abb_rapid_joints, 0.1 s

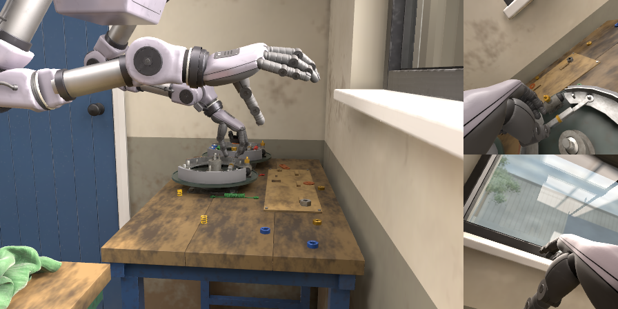R joints -37 8 140 6 -20 19, 381 -256 310, 70 26 -67, 71 -17 68, 96, tips 15 -12 123, 26 105 124, 5 106 125, -16 106 122, -40 102 103. L joints -48 20 128 3 -43 18, 228 327 101, -1 -1 -100, -100 0 1, 19, tips 14 -30 124, 22 -64 125, 5 -63 125, -11 -40 66, -27 -38 59. Torso joints 618. Base. Camera 373 -973 346, -11 98 -19, 99 11 0
T_ROB_R: MoveAbsJ [-37.2,8.3,140.3,5.8,-19.8,18.8], vmax, fine, tool0;
T_ROB_R: g_MoveTo 96.0;
T_ROB_R: Set_thumb [15.0,-12.1,123.1];
T_ROB_R: Set_index [25.9,105.4,124.4];
T_ROB_R: Set_middle [5.0,106.3,125.3];
T_ROB_R: Set_ring [-16.1,106.2,121.7];
T_ROB_R: Set_little [-39.7,102.0,103.2];
T_ROB_L: MoveAbsJ [-48.3,20.0,128.2,3.1,-42.8,17.7], vmax, fine, tool0;
T_ROB_L: g_MoveTo 18.8;
T_ROB_L: Set_thumb [14.5,-30.0,123.9];
T_ROB_L: Set_index [22.0,-64.1,125.2];
T_ROB_L: Set_middle [5.0,-63.4,125.3];
T_ROB_L: Set_ring [-11.3,-40.0,66.0];
T_ROB_L: Set_little [-27.1,-37.8,59.1];
Set_torso [617.7];
Set_base [0.0,0.0,0.0];

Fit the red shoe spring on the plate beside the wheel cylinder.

T_ROB_R: MoveAbsJ [-37.2,8.4,140.3,5.6,-19.7,19.1], vmax, fine, tool0;
T_ROB_L: MoveAbsJ [-49.5,22.0,131.1,2.7,-44.6,20.1], vmax, fine, tool0;
T_ROB_L: g_MoveTo 19.1;
T_ROB_L: Set_thumb [14.5,-29.8,123.9];
T_ROB_L: Set_index [21.9,-64.2,125.2];
T_ROB_L: Set_middle [5.0,-63.0,125.2];
T_ROB_L: Set_ring [-11.3,-39.9,66.1];
T_ROB_L: Set_little [-27.5,-38.2,58.9];
Set_base [0.0,0.2,0.0];
